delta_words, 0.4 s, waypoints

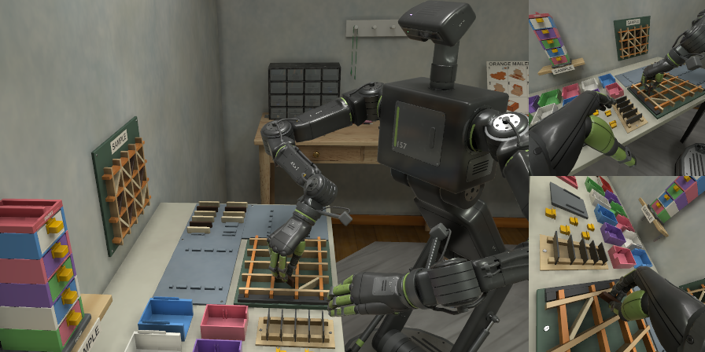R 40 678 1003, -10 100 2, -75 -6 -66, 3, tips 15 39 124, 23 57 125, 6 57 125, -10 35 62, -21 40 53. L 181 586 766, -3 85 53, 97 16 -20, 96, tips 15 12 123, 21 -106 124, 4 -106 125, -13 -107 122, -28 -104 102. Base. Camera 731, -1 38 92, 100 2 0

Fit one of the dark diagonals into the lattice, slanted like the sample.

R left 1 down 4 away 3 tipnear 3 ccw 1 tipright 2 close 3t501516494i499492497m500492496r500500500l500500500 L right 0
